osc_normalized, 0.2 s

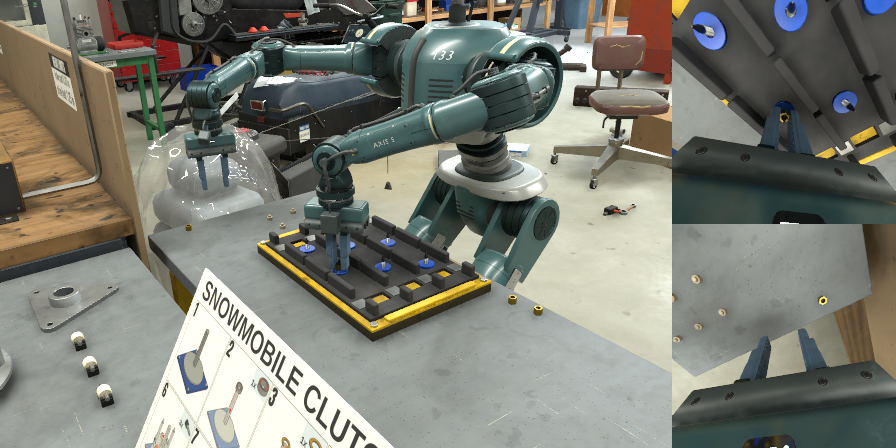R 538 -262 101, 0 0 -100, 97 -24 0, 39. L 476 181 51, 0 0 -100, -62 78 0, 12. Base. Camera 1019 1070 585, -48 -78 -40, -84 54 -5

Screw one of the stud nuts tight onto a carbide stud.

[0.000, 0.000, 0.000, 0.000, 0.000, 0.000, 0.29, 0.000, 0.000, 0.000, -0.002, -0.002, -0.670, 0.88, 0.000, 0.000, 0.000]
